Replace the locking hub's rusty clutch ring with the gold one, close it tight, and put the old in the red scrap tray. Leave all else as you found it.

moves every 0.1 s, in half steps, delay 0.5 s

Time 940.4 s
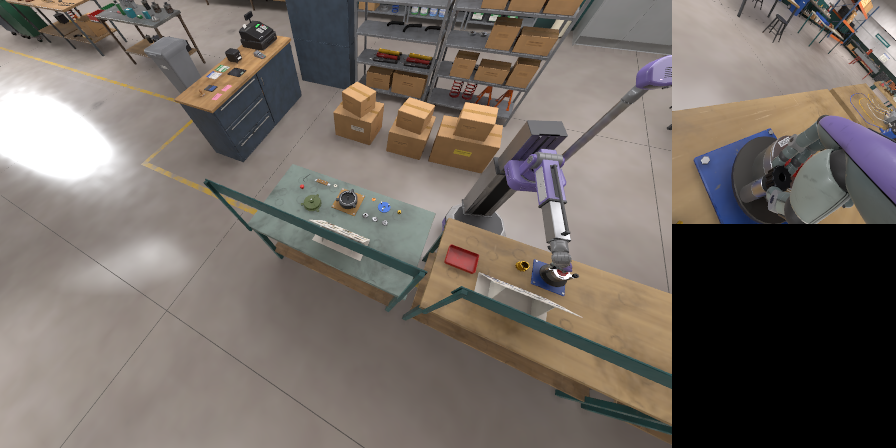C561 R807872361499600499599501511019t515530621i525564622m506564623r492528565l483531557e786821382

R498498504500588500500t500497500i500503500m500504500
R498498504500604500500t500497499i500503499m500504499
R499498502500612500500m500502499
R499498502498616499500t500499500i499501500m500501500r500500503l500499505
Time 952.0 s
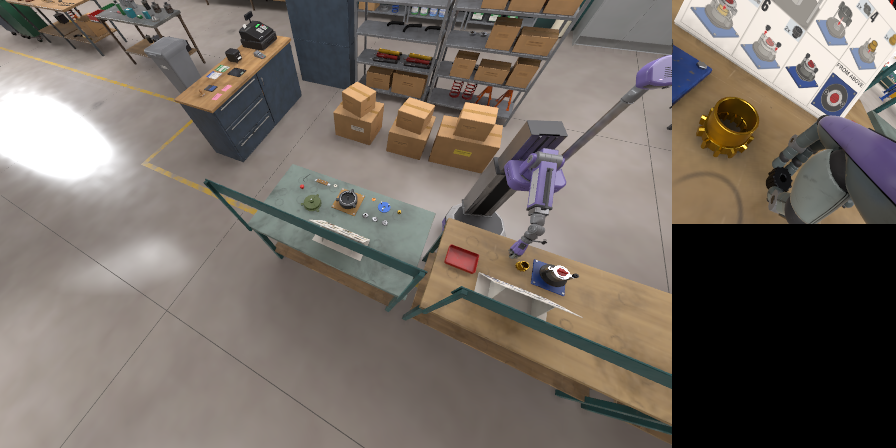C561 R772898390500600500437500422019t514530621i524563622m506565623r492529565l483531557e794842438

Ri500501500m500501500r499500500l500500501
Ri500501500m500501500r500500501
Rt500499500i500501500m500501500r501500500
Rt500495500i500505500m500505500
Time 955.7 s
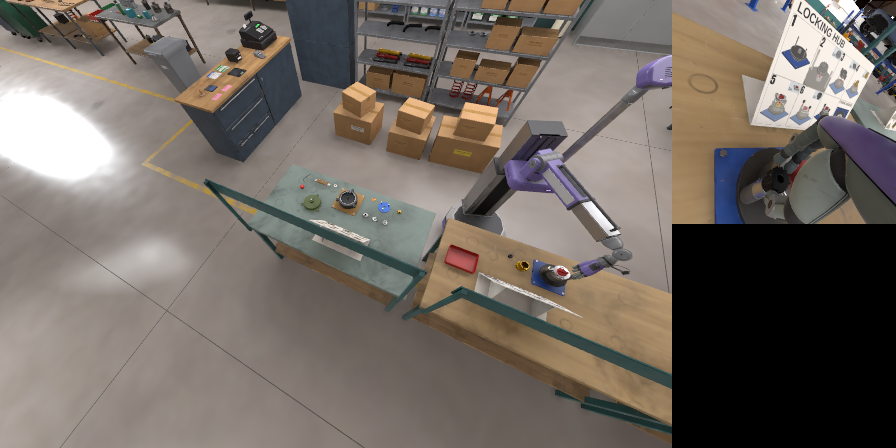C561 R835872347500600500408500461027t515527622i524570624m506568623r492531578l482532570e854821387

R499498502t503532487i497487496m499484494l502499496
Ri497486496r500499496l502499496
Rt503529488r500499496l502500496
Rr500499496l501499496
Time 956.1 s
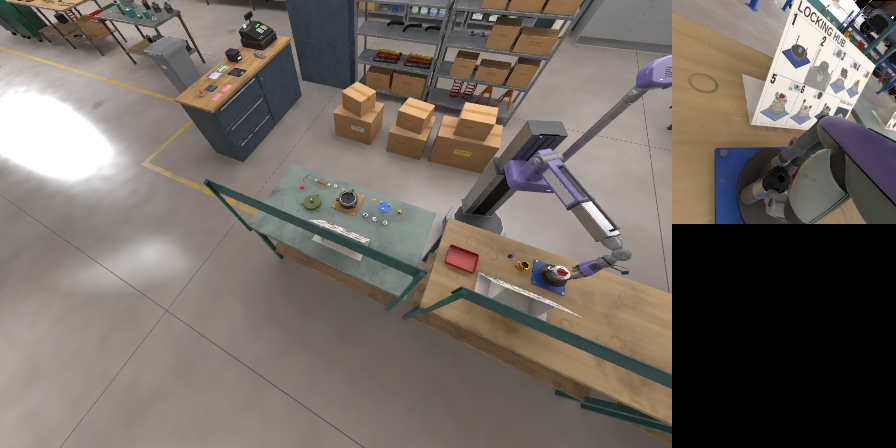C561 R835873347500600500408500461023t515527622i525564623m507565623r492531578l482532570e854822387

Rr500499496l501499496
Rr500499496l500499496
R496498503500496500500r500499496
R496498503500472500500r500499496l500500498
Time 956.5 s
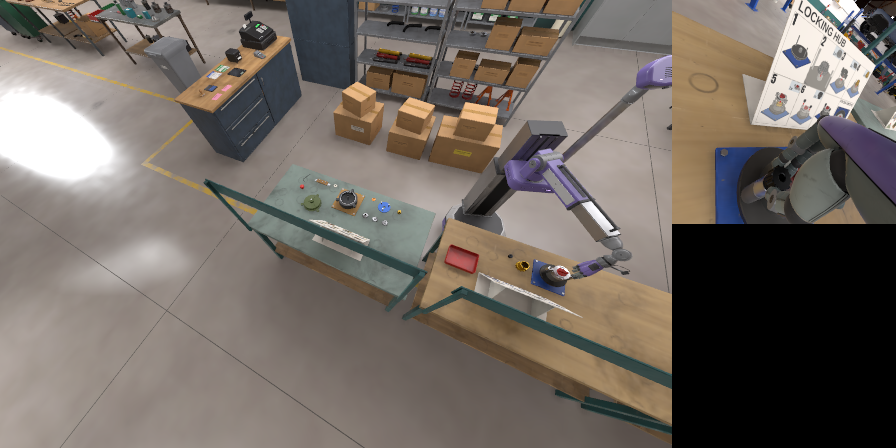C561 R835873347500600500408500461019t515530622i524564623m506564623r492530574l483531565e854822387

R497498501500444500500t502529487r500499496l500501498
R498498504500416500500
R498498504500396500500r500500497l500501499
R498498504498388499500
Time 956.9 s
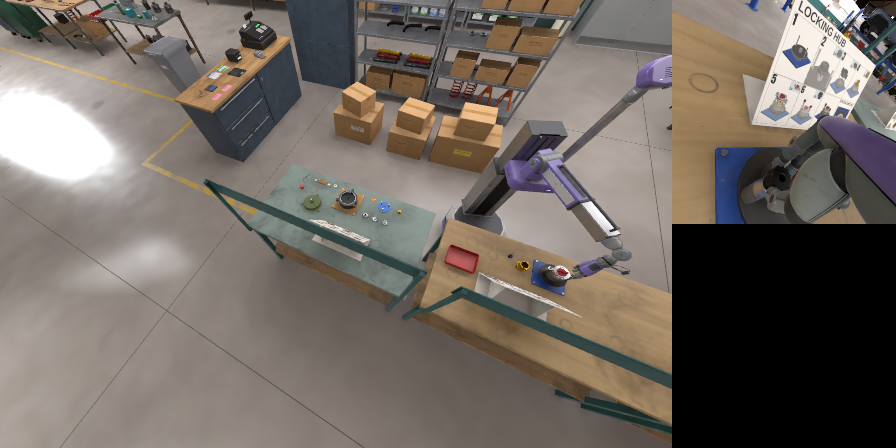C561 R835873347500600500408500460019t515530622i523564623m506563623r492529570l484530560e854822387

R496498503499386497500
R496498503499386497500t502528488r500501497l501500500
R497498501498386499500
R497498501498386499500
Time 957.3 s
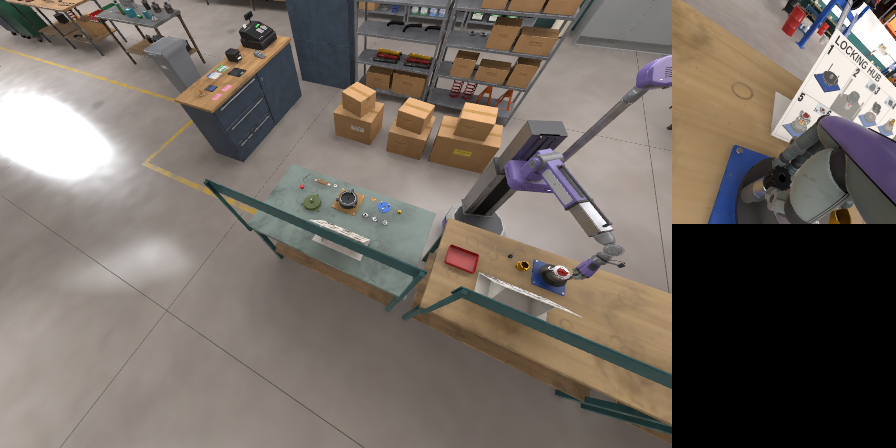C561 R836873347500600501435500424019t515530622i523564623m505564623r492528566l483531557e848822394

R497498501499386497500
R497498501500386496500
R497498501500386496500
R497498501499384497500
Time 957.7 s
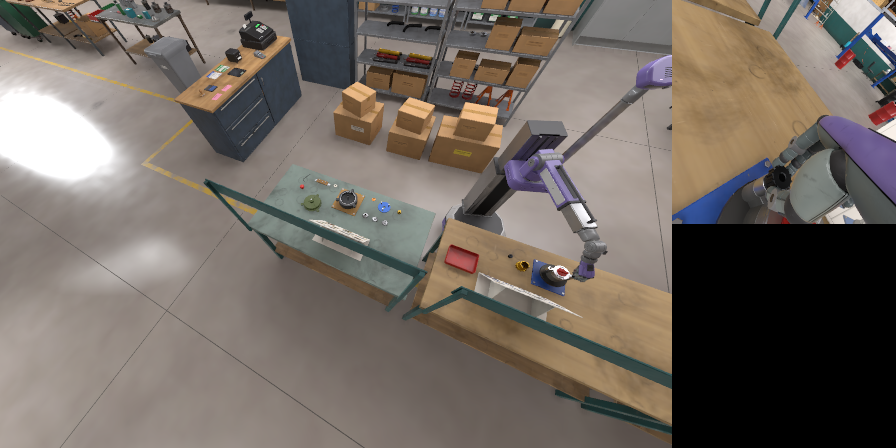C561 R835873347499600501511501401019t515530622i523564623m505564623r492529565l483531557e830822400

R497498501501384498500
R499498502501386498500
R499498502501388498500t500521492i499489497m500489495
R499496502503402499500t500507498i500496499m500496499r500500499
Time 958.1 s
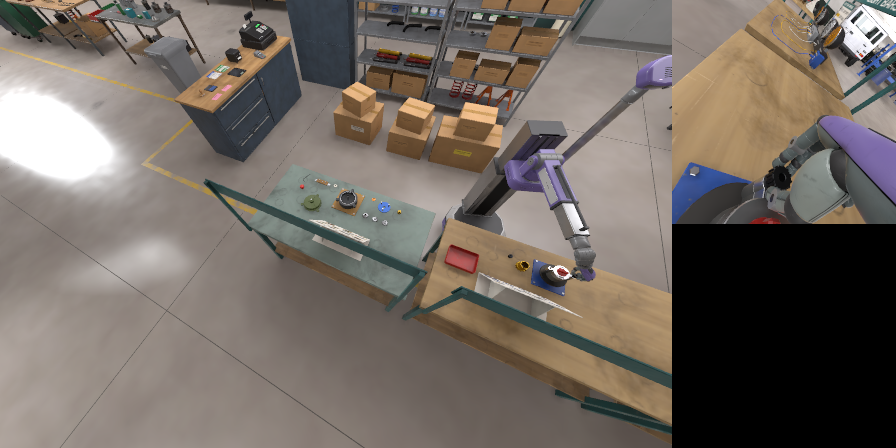C561 R835873347499600500573501432019t515530622i523564623m505564623r492529564l483531556e815822388

R500496500503426499500t501500500i500501500m500501500r500500501
R500498500502460501500t501499500r499500500
R499498502500494500500i499501500m500501500r500500499
R498498504500532500500t499499500r500500499
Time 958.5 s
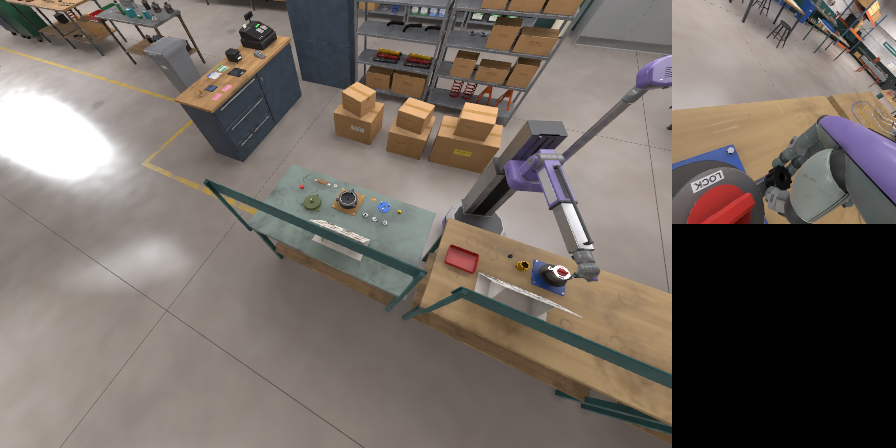C561 R835873347500600499598500517019t515530622i523564623m505564623r492529564l483531556e810822367

R498498504500564500500t499498500i500503500m500503500
R499498502500590500500t500494499i500506499m500506499r500500503l500499503
R499496502500606500500t500495499i500506500m501506499r499501507l499500505
R498496504498614499500t500498499i500503500m501503499r499501505l499501510
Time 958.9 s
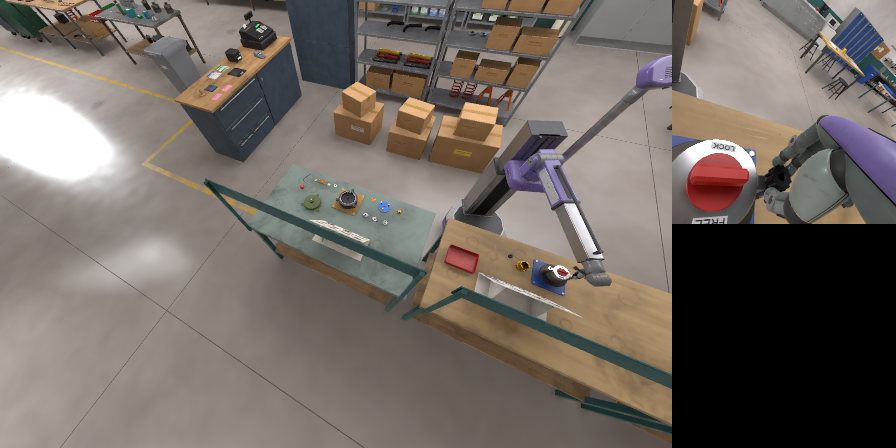C561 R835873347500600500582500557022t516528623i524566623m505565624r492529565l483531557e816822354

R498496504498616499500t500501500i500499500m501500500l499501507
R500498504498616499500i500498500r500501503l500500503
R501498503497616501500m500499500r500501503l500501502
R500498504497614501500r500501503l500501502
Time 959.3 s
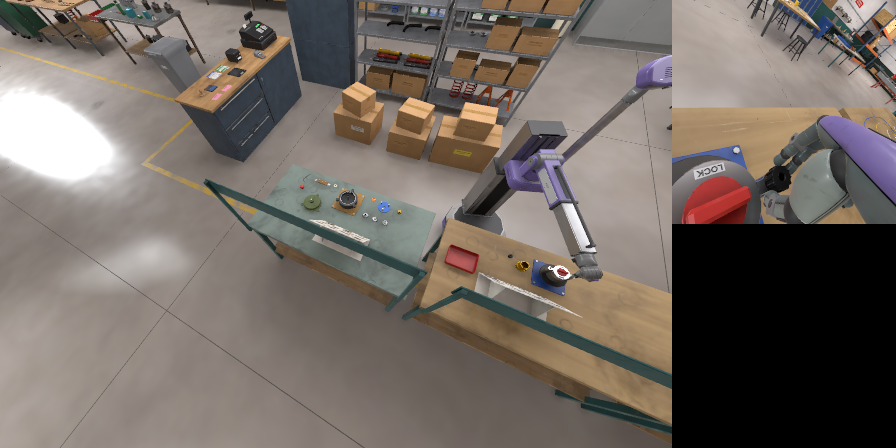C561 R835873347499600501599501511031t515524622i524570623m505570623r492529567l483530558e811822363

R501496503497614501500r500501503l500501502
R501496503496616503500r500501503l500501502
R501496503498614504500r500500503l500501504
R501498503498614504500
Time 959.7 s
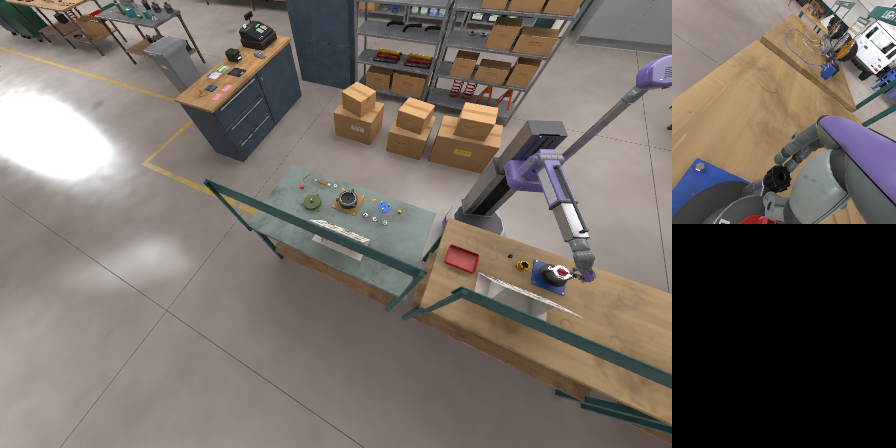C561 R835873347500600502574501433032t515524622i524571623m506571623r492530573l482531565e812822385

R500498500498614504500
R500496500498616504500
R500496500501616503500
R500498500501614503500
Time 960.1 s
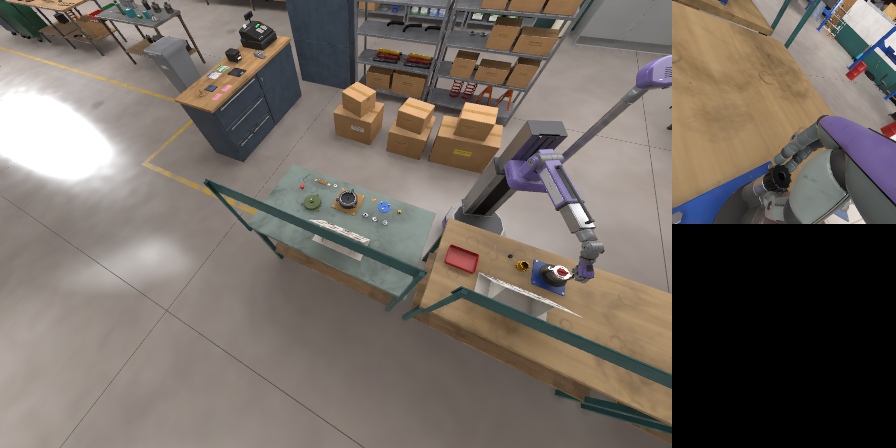C561 R835873347501600501501501400031t515524622i524571623m506571623r492531576l482532568e827822399

R498498499501616503500
R497496501503616504500
R499496502504612502500t500501500i500499500m500499500
R499496502504602502500t500505500i500495500m500495500
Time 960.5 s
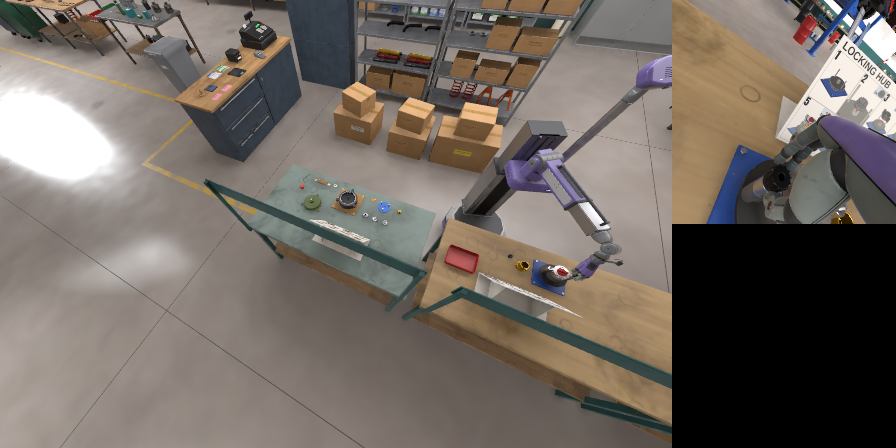C561 R835873347502600500427501432031t515524622i524571623m506571623r492531578l482533570e846822396

R499496502504584502500
R499496502503550499500t500504500i500495500m500495500
Rt500499500i500495500m500495500
Rm500499500
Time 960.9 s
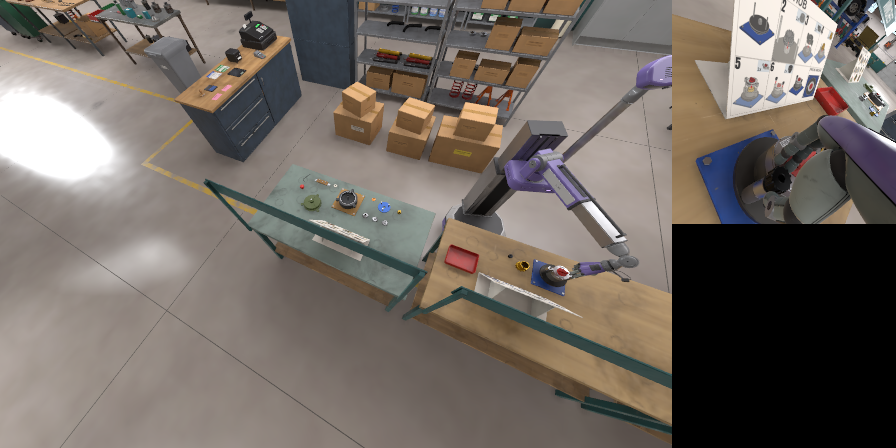C561 R835873347501600499400501507031t515524622i524571623m506571623r492531578l482533570e857822377

R499498502502500501500t502511497i499496499m500496498r500500498l501499499
Rt503521493i498491497m500492496r500499496l501499497
R499498502500494500500m499491496l502499496
R498498504498468499500i499490498m499490497r500499496l502499496
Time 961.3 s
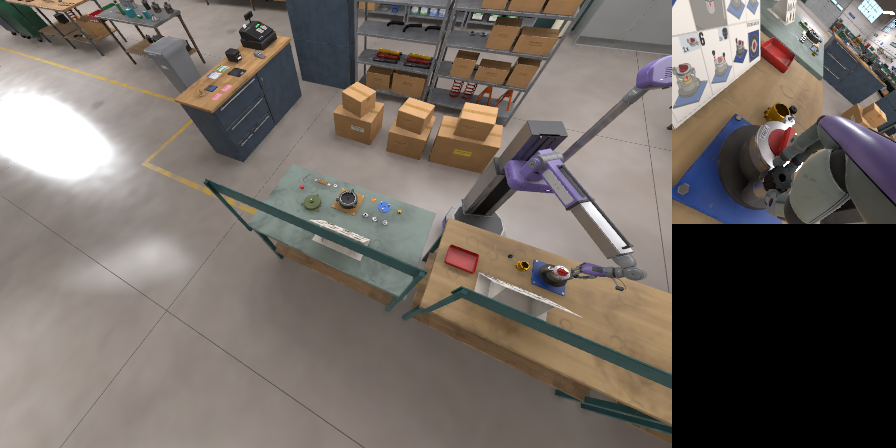C561 R835873347500600499415500553024t514527622i524566623m506566623r492531578l482533570e856822361

R498496504498434499500i499490498r500499496l502500496
R498496504500408500500t501518494m500491497r500499496l501499496
R499498502500394500500t501520493i498488497m500490496r500499496l501499496
R499498502500388500500t501523491i498487496m500489495r500499496l500499496
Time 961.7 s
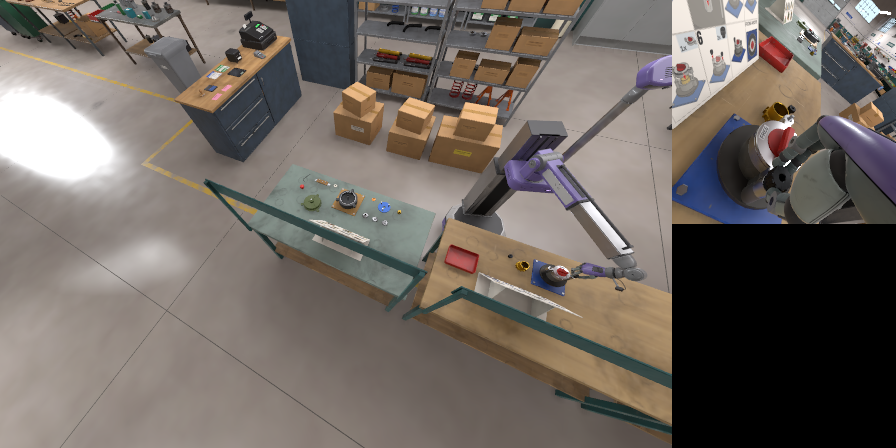C561 R835873347500600500416500554020t514529621i523564623m506565622r492531576l482532568e856822360

R498498504498384499500t502526490i498486496m500488495r500499496
R498498504498384499500r500499496l500500498
R498498504498384499500r500499496l500501498
R498498504496384498500r500500496
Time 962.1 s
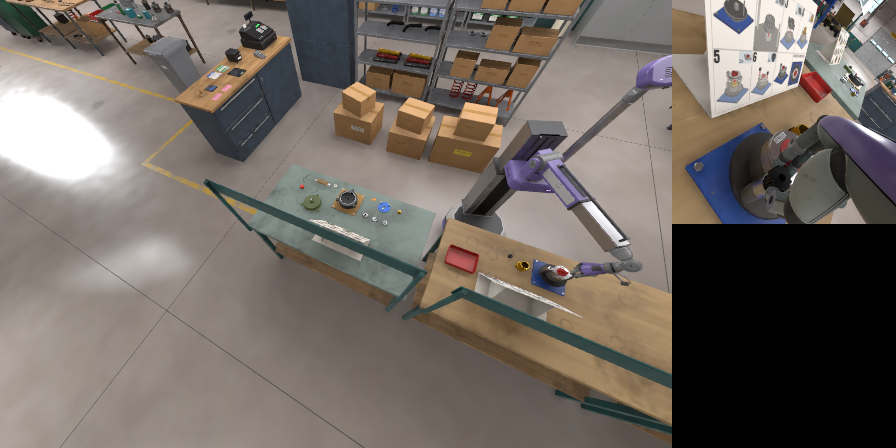C561 R835873347500600501400500506019t516529622i524564623m505564623r492529572l484531563e858822371

R498498504496384498500
R496498503496384498500
R496498503499386497500
R497496501499386497500t502525490r499501498l501500500
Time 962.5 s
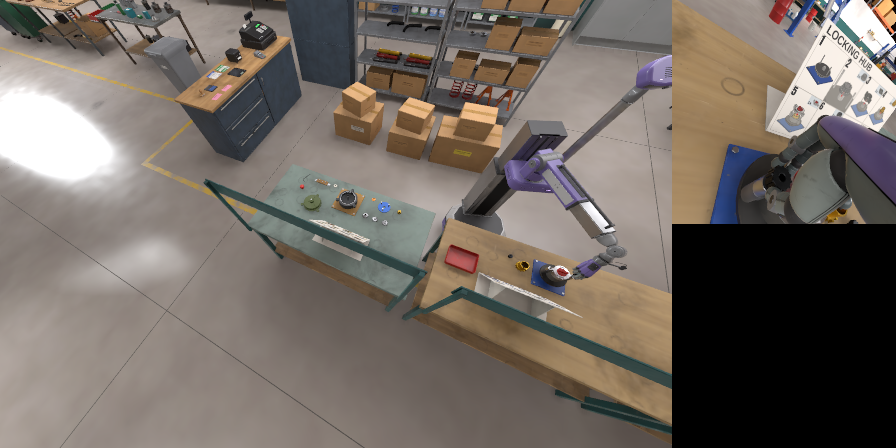C561 R835873347500600502428501430019t515530622i524563623m505563622r492528568l483530559e850822391

R497496501499384497500
R497498501499384497500
R497498501500384496500
R497496501500384496500
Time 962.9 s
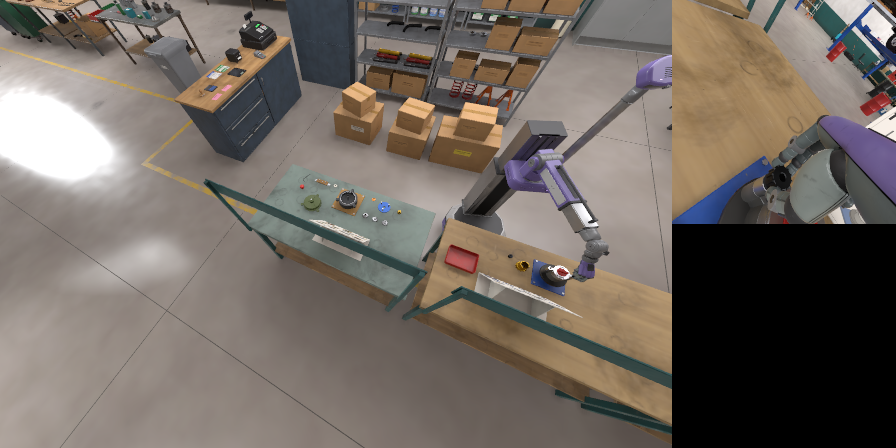C561 R835873347499600501494501400019t515530622i524564623m505564623r492528565l483531557e832822400

R497496501502384496500
R499498502501384498500
R499496502503388499500t501519493i498489497m500491496
R499496502503398499500t500507498i499497499m500497499r500500499l500500501
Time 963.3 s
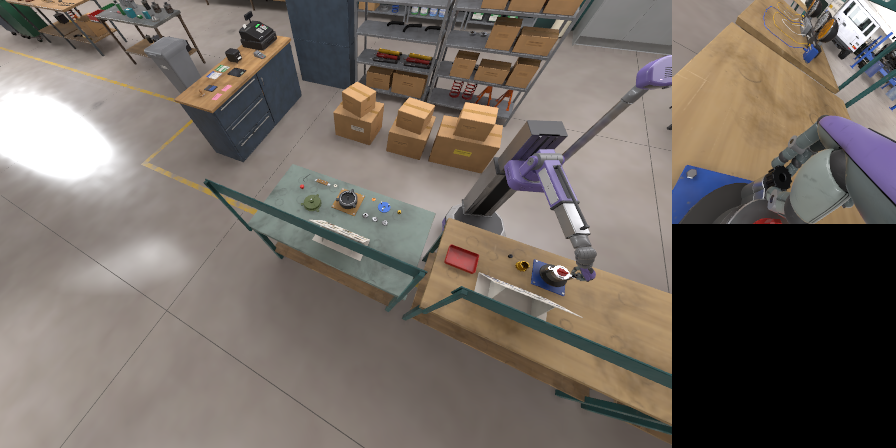C561 R835873347498600500576501435019t515530622i524564623m505564623r492529564l483531557e816821390

R498496499503414499500t501500500i500501500m500501500r501500500l501500500
R499496502503452499500t500499500r499500500l501500500
R499498502503490499500i500501500m500501500r499500500l501500500
R499498502500532500500t499499500m500501500l499500500
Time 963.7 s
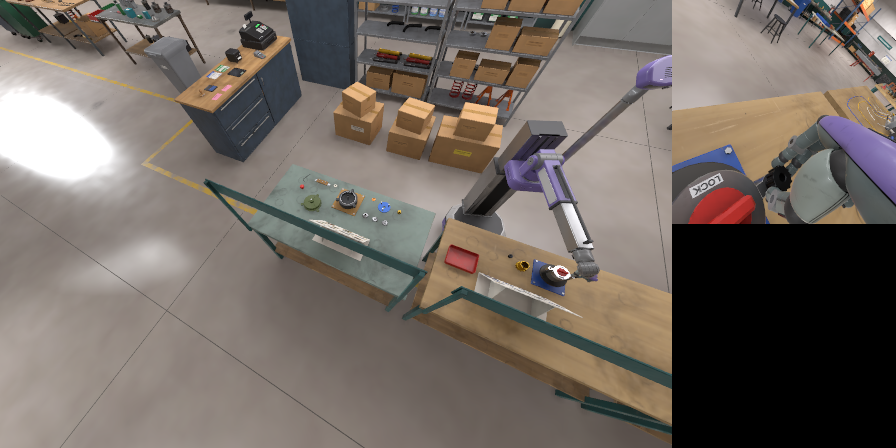C561 R835873347499600499599501512019t514530622i524563623m505564623r492529564l483531557e810822369

R497498501500564500500t499498500i500503500m500503500l500500501
R498496504500592500500t500495500i500505500m500505500r500500503l500500504
R498496504500606500500t500496500i499505500r500501507l500501505
R498496504498614499500t500499500i499502500m501502500r500501505l500500506
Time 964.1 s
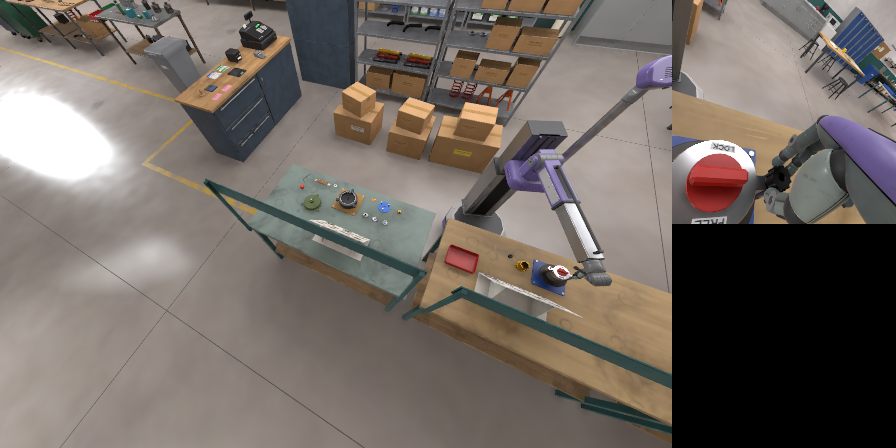C561 R835872347500600500582500557023t515528622i525565623m505565623r492529565l483531556e816822354

R498498504498616499500l500501509
R498498504498616499500r500501503l500500507
R499498502497614501500r500501503
R498498504497614501500r500501503l500501504
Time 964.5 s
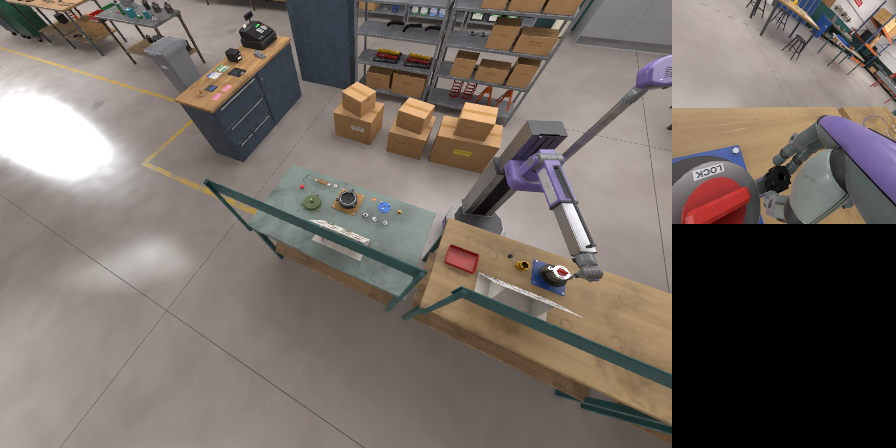C561 R835873347499600500598501520028t514526622i525568623m505568623r492529566l483531557e811822363

R500496504497616501500r500501503
R501496503497616501500r500501503
R502496501498614504500l500501502
R500498500498614504500
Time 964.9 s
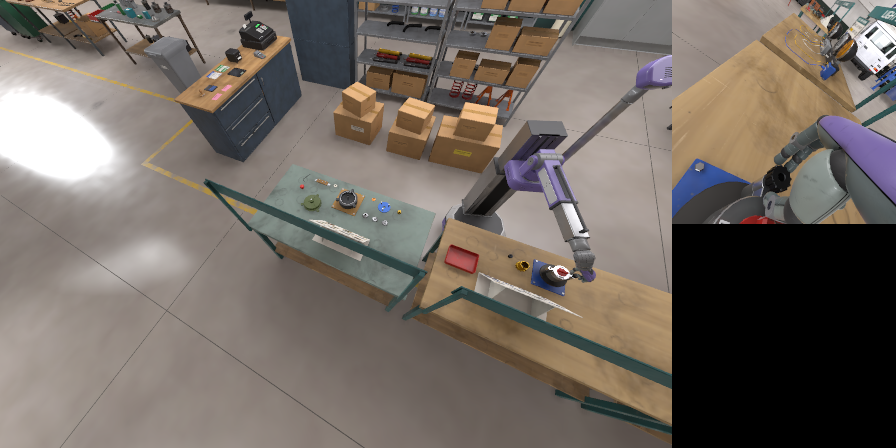C561 R835873347500600501575501434031t515524622i524571623m506570623r492530574l482531567e813822385

R500498500498616504500
R499498502498616504500
R499496502500616504500
R497496501501618503500
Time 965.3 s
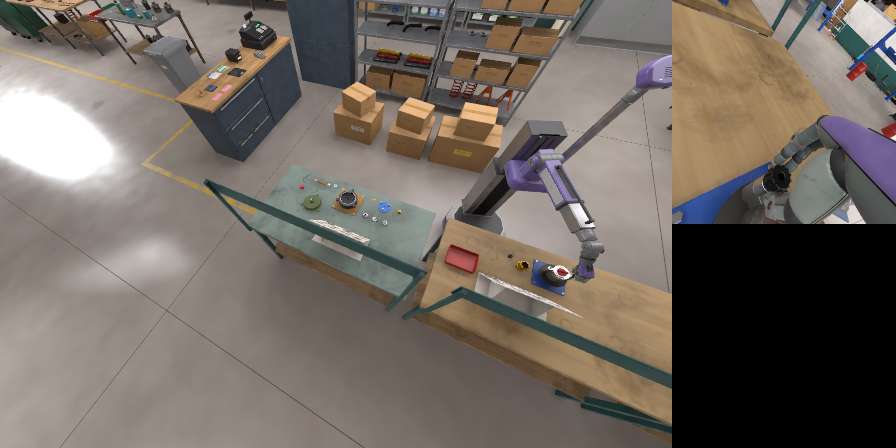C561 R835873347501600501501501400031t515524622i524571623m506570623r492531578l482532570e827821399

R498498499501616503500
R500498500502616501500
R499498502504614502500t500503500i500499500m500498500
R499496502504602502500t500506500i500495500m500495500
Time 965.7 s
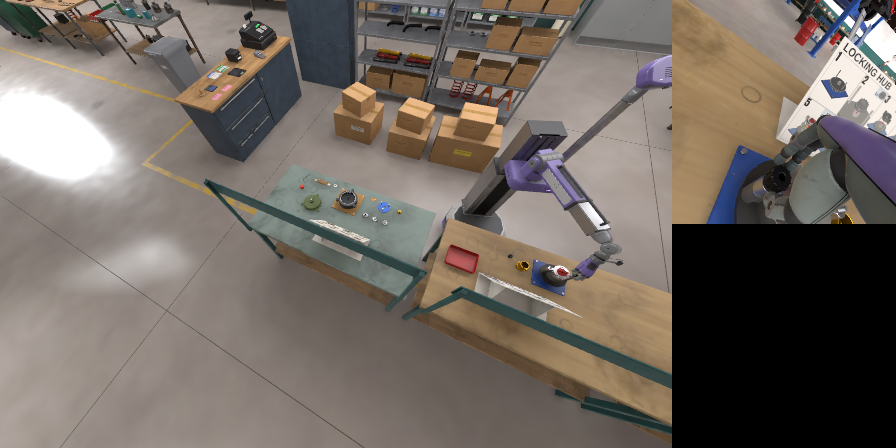C561 R835873347501600500427501431031t515524622i524571623m506570623r492532578l481533570e846822396

R497496501504582502500m500495500
R497496501503550499500t500505500i500495500m500495500
R499496502503518499500t501500500i500495500m500499500
Rt502502499i500497500m500499499
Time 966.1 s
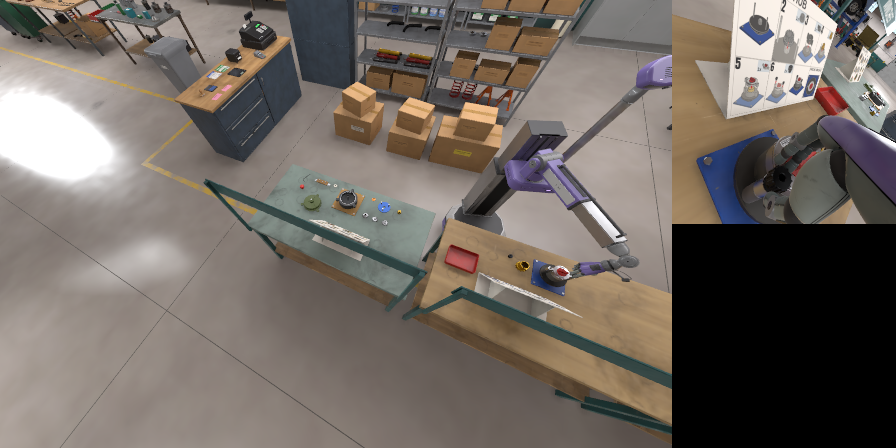C561 R835873347501600499400501498031t515524622i524571623m506570623r492532578l481533570e857822377

R499498502t502513496i499495499m500494498r500499498l501500499
R499498502500494500500t502519494i499493498m499491497r500499496l502499496
R498498504500468500500t502516495m500492497
R498498504500434500500t503517494i499492498m500491497r500499496l502499496
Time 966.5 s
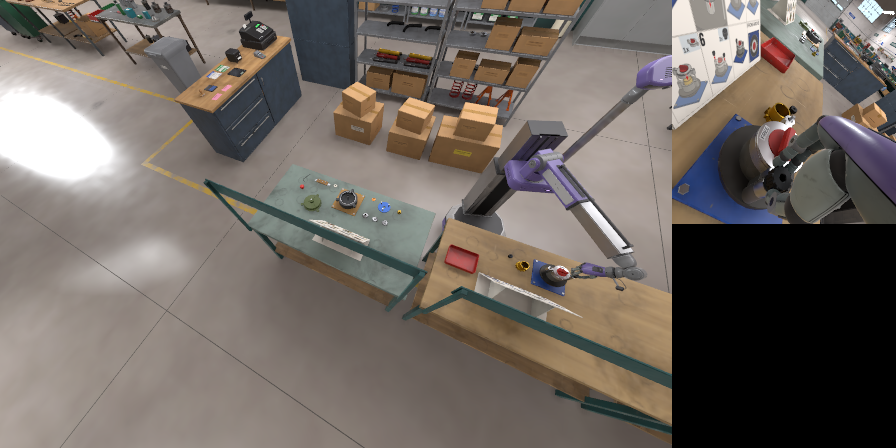C561 R835872347500600499416500554023t513528623i524566623m506566623r492532578l481533570e856822361

R498496504500408500500t502520493i498491498m500490497r500499496l501499496
R496496503498392499500t502522491i498489497m499489496r500499496l501499496
R496498503498386499500t502524490i498488497m499488495r500499496l501499496
R496498503498384499500t503527488i498487496m500487494r500499496l501500496
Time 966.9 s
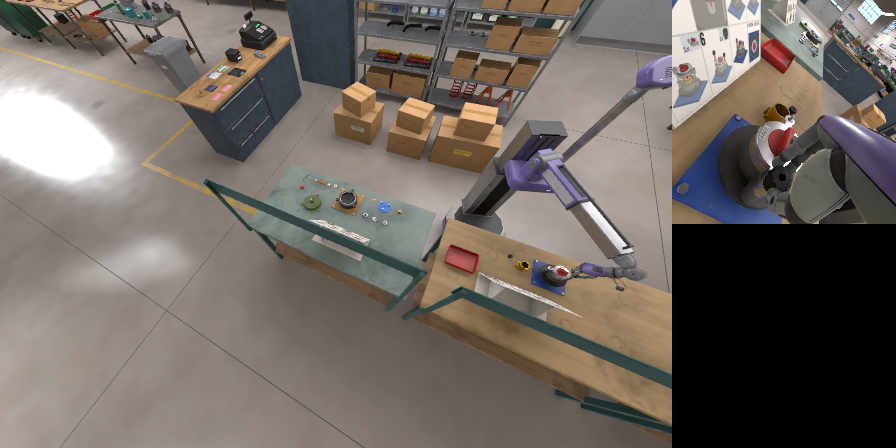C561 R835872347500600500414500550020t514530622i524565623m506565623r492531576l482532568e856822361

R496496503497384501500r500499496
R496496503498384499500m500488495r500499496l500500498
R499498502498386499500r500499496l500500498
R497496501496384498500
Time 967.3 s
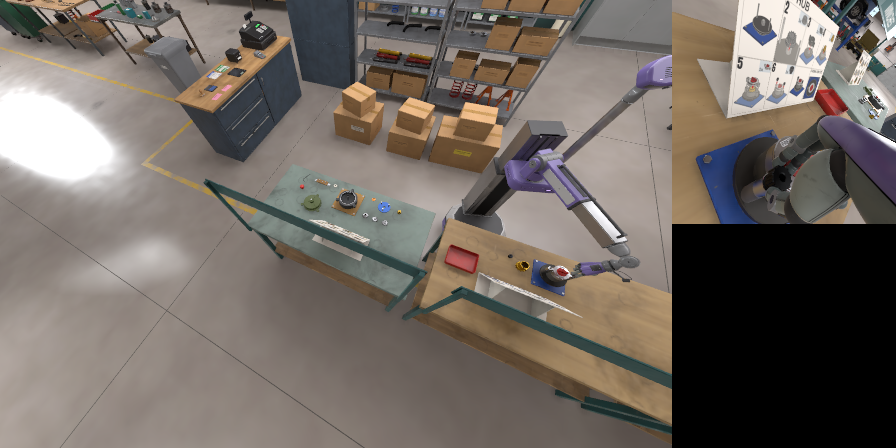C561 R835872347500600501400500496019t515530622i524564623m506564623r492530572l483531563e857822376

R496496503496384498500t502526489r500500497l500501499
R497496501497386496500
R497496501499386497500
R497496501499384497500r500501498
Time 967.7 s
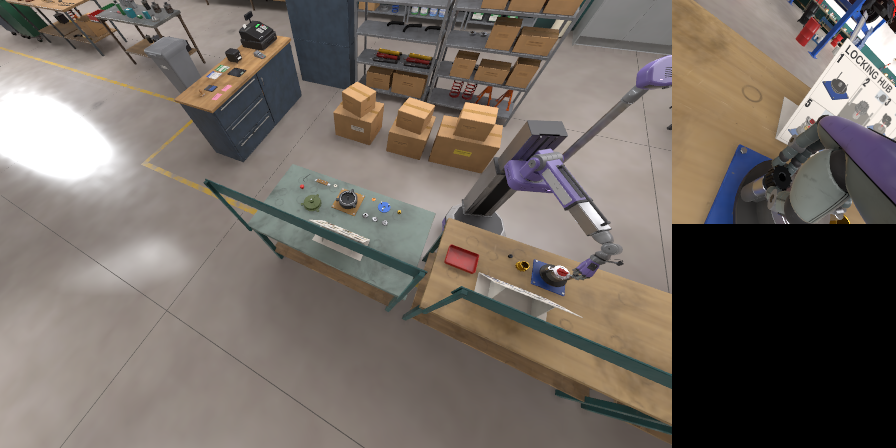C561 R835872347500600502444501417019t515530622i524564623m506564623r492529568l483530559e846821395

R497496501499384497500
R498496499500384496500
R498496499500384496500
R500496500501384498500
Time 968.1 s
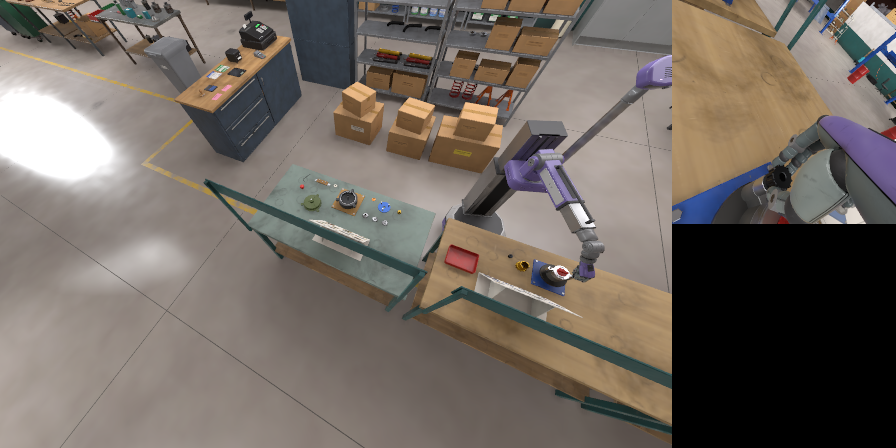C561 R835872347499600501513501401019t514531622i524564623m506564623r492528565l483531557e828821399

R500496500501384498500
R500496500501386498500t501520493i498490498m500490496
R499496502503396499500t500507498i499497499m500497499
R499496502503414499500t500499500i500501500m500501500r500499500
